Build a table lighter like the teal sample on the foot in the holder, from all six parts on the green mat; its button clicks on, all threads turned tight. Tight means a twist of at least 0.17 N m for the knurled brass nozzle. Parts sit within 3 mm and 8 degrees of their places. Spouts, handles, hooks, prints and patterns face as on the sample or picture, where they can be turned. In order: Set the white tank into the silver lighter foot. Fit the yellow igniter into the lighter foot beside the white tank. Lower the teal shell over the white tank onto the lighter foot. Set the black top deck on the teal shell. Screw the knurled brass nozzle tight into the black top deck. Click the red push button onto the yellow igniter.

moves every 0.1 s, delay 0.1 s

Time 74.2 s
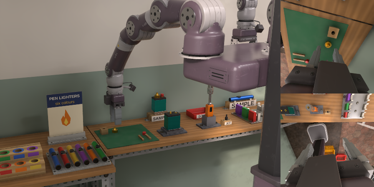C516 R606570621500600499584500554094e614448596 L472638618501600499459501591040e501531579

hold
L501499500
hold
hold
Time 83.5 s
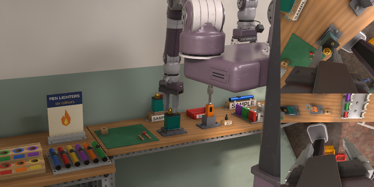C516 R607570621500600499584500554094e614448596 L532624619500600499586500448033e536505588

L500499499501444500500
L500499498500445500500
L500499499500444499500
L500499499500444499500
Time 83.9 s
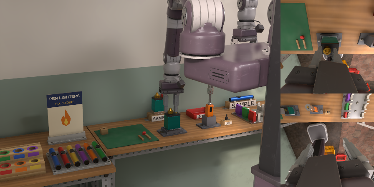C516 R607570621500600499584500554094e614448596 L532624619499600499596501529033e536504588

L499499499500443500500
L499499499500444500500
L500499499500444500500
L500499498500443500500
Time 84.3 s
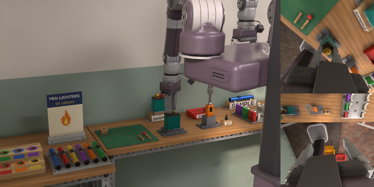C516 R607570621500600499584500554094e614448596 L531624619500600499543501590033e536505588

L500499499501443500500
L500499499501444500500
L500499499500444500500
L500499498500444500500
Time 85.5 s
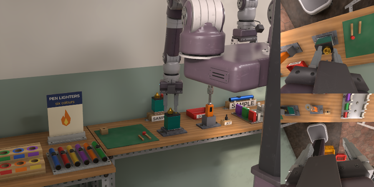C516 R607570621500600499584500554094e614448596 L532624619500600499400500505033e536504588

L500500499500500500480
hold
hold
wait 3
L500499499500524500500
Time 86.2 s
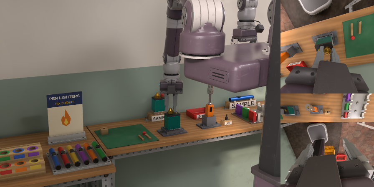C516 R607570621500600499584500554094e614448596 L532624619500600499400500505023e536504588

L500499499500547500500
L500499499500555500500
Re500500499 L500499499500556500500e499499504
L500499499500556500500
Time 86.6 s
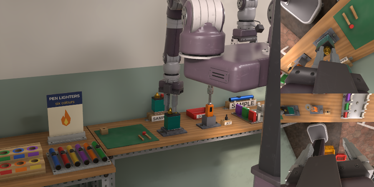C516 R607570621500600499584500554094e614448596 L532624619500600499417500556023e536504588

L500499499500555500500
L500499499500556500500
L500499499500557500500
L500499499500556500500
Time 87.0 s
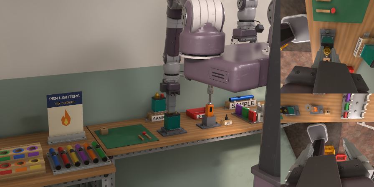C516 R607570621500600499584500554094e614449596 L532624619500600499486501599023e536504589

L500499499500557500500
L500499499500556500500
L500499499500556500500
L500499499500556500500
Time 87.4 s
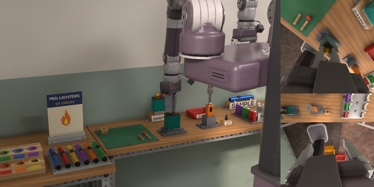C516 R607570621500600499584500554094e614449596 L532624619500600499571501570023e536504589

L500499499500557500500
L500499499500557500500
L500499499500556500500
L500499499500556500500
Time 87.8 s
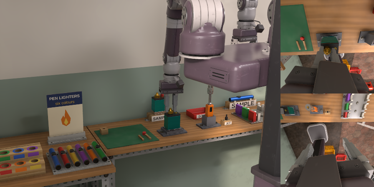C516 R607570621500600499584500554094e614449596 L532624619500600499600500494023e536504589

L500499498500557500500
L500499498500556500500
L500499499500556500500
L499499499500557500500
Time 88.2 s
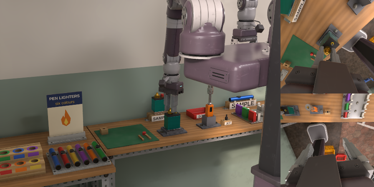C516 R607570621500600499584500554094e614449596 L532624619500600499570499429023e536504589

L499499499500556500500
L500499499500556500500
L500499499500556500500
L500499499501556500500
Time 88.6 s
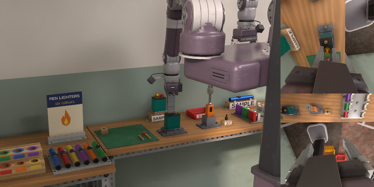C516 R607570621500600499584500554094e614449596 L532624619500600499494499400023e536504589

L500499499501556500500
L500499499500556500500
L500499499500553500500
L499499499501538500500
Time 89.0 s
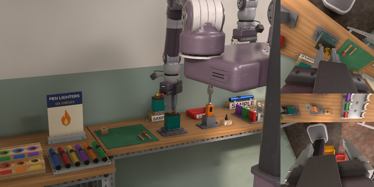C516 R607570621500600499584500554094e614449596 L532624619500600499416499446023e536505588

L500499499501522500510
L500499499500509500500
hold
hold
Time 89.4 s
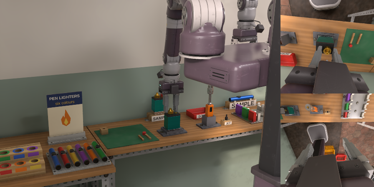C516 R607570621500600499584500554094e614449596 L532624619500600499404500472033e536504588

L499499499500496500500
L500499499500477500500
L500499499501456500500
L500499498501446500500
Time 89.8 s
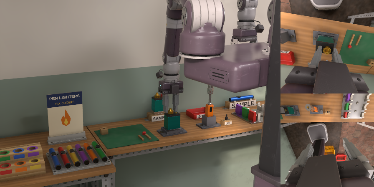C516 R607570621500600499584500554094e614449596 L531624619500600499409500459033e536505588

L500499498500444500500
L500499499500443500500
L500500499500444500500
L500499499500445500500
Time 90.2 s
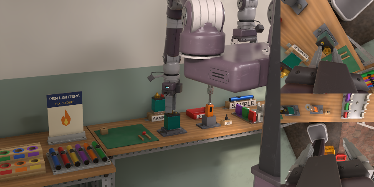C516 R607570621500600499584500554094e614449596 L532624619500600500478500402033e536504588

L500499499500445500500
L500499499500444500500
L500499498500443499500
L500499498500444499500
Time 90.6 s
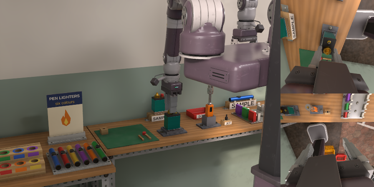C516 R607570621500600499584500554094e614449596 L532624619499600499548500412033e536504588

L499499499500444500500
L499500499500444500500
L500499499500444500500
L500499498500443500500
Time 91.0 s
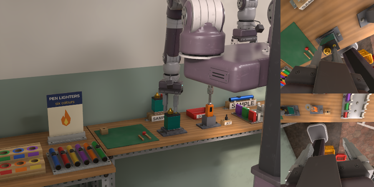C516 R607570621500600499584500554094e614449596 L531624619500600499597500477033e536504588

L500499499500444500500
L500499499500444500500
L500499499500444500500
L500499499501445500500
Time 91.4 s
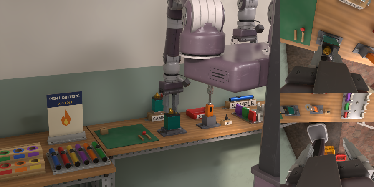C516 R607570621500600499584500554094e614449596 L531624619499600499576501566033e536505588

L500499499501445500500
L500499499500444499500
L500499498500443499500
L500499499500444500500
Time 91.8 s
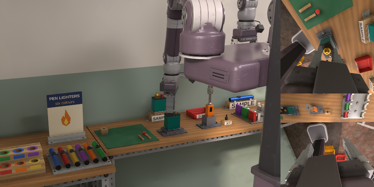C516 R607570621500600499584500554094e614449596 L532624619500600499502501600033e536505588

L500499499500444500500
L500499499500444500500
L500499499501444500500
L500499499501444501500
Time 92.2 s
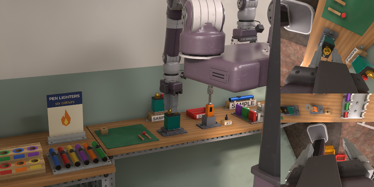C516 R607570621500600499584500554094e614449596 L532624619500600499428501569033e536504588

L500499498500447500500
L500499498500461500500
L499500499500478500500
L500500499500491500500
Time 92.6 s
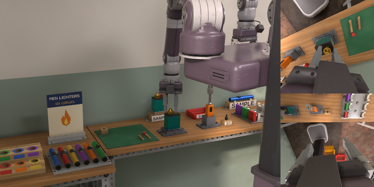C516 R607570621500600499584500554094e614449596 L532624619500600499401500510033e536504588

hold
hold
L500499499500501500479
hold
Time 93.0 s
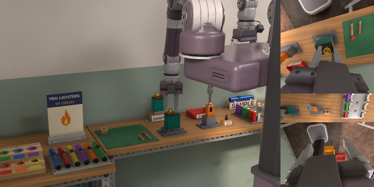C516 R607570621500600499584500554094e614449596 L532624619500600499400500506033e536505588

hold
hold
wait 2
L500499499500523500500
Re500500499 L500499499500546500500e499498503
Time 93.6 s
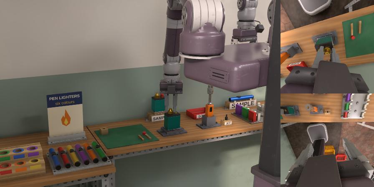C516 R607570621500600499584500554094e614449596 L532624619500600499401500510023e536505588

L499499499500555500500
L499499499500556500500
L500499499500556500500
L500499499500557500500
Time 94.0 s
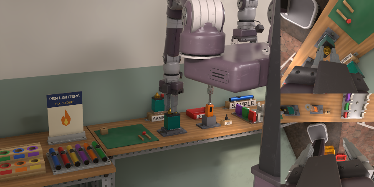C516 R607570621500600499584500554094e615449596 L532624619500600499439501579023e536504589

L499499499500556500500
L499499499500556500500
L500499499500556500500
L500499499500557500500
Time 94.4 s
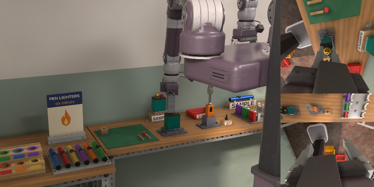C516 R607570621500600499584500554094e614449596 L532624619500600499507501600023e536504589

L499499499500557500500
L499499499500556500500
L500499499500556500500
L500499499500556500500
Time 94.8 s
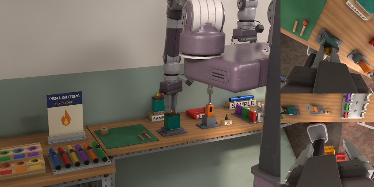C516 R607570621500600499584500554094e614449596 L532624619500600499579501562023e536504589

L500499499500556500500
L500499499500557500500
L500499499500557500500
L500499499500556500500
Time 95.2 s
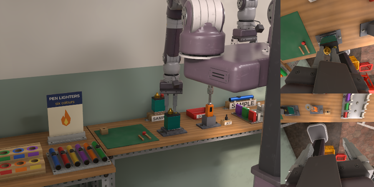C516 R607570621500600499584500554094e614449596 L532624619500600499596500473023e536504589

L500499499501556500500
L500499499501556500500
L500499499500556500500
L500499499500556500500
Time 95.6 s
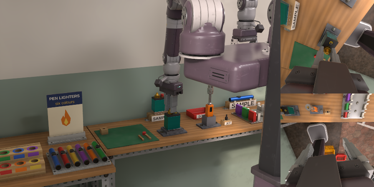C516 R607570621500600499584500554094e615449596 L532625619500600499544499410023e536504589

L500499499500556500500
L500499499500556500500
L500499499500556500500
L500499499500556500500
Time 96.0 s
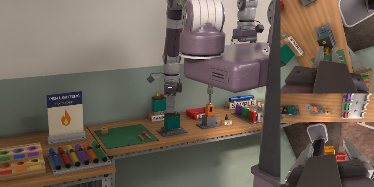C516 R607570621500600499584500554094e615449596 L532625619500600499473499404023e536505589

L500499499501556500500
L500499499501552500500
L500499499500539500500
L500499499500522500510
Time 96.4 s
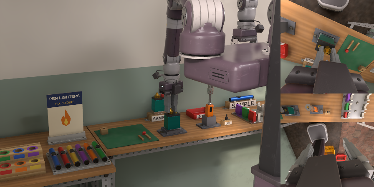C516 R607570621500600499584500554094e615449596 L532625619500600499408500460023e536505588

L500499499500509500500
hold
hold
L499499498500496500500
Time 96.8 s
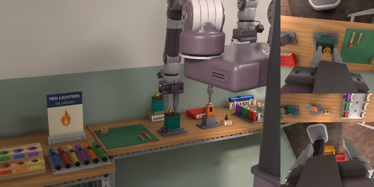C516 R607570621500600499584500554094e615449596 L532625619500600499404500472033e536505588

L499499498500480500500
L500499499500463500500
L500499499501454500500
L500499499501453500500
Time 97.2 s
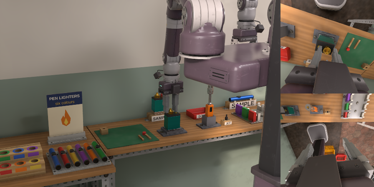C516 R607570621500600499584500554094e615449596 L531624619500600499416499446033e536505588

L500499498500452500500
L500499499500452500500
L500499499500452500500
L500499499500452500500
